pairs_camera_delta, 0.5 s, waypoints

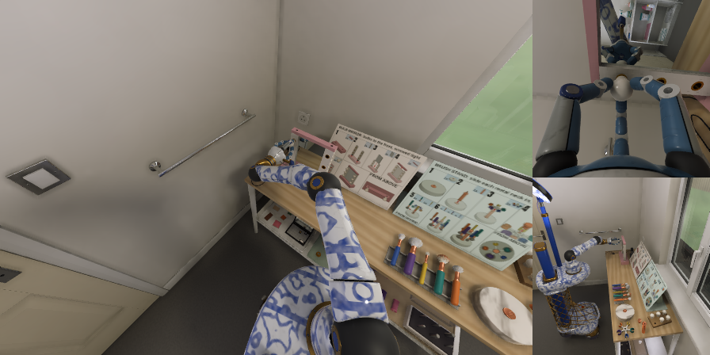R 117 -167 894, 63 -59 50, -32 39 86, 29, tips 0 -22 146, 20 11 146, -19 11 146. Base. Head 22 50. Camera 808, 0 -64 -76

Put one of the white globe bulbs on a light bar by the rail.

position x=+0 y=+0 z=+0 rotation rx=+1.3 ry=-1.4 rz=+1.1 grip=+5 thumb thumb_x=+0 thumb_y=-3 thumb_z=+0 index index_x=+3 index_y=+1 index_z=+0 middle middle_x=-3 middle_y=+2 middle_z=+1 | base forward=+0 left=+0 turn_left=+0.0
